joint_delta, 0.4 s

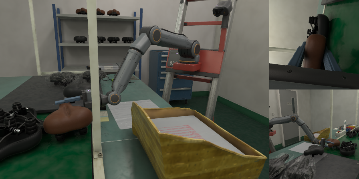R joints 11 72 74 25 -54 -104, 938 -277 82, 85 -52 -9, -8 3 -100, 47. Torso joints 646. Camera 1402 536 423, -77 -58 -27, -61 79 1

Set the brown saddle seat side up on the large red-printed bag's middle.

R492423625503428547491
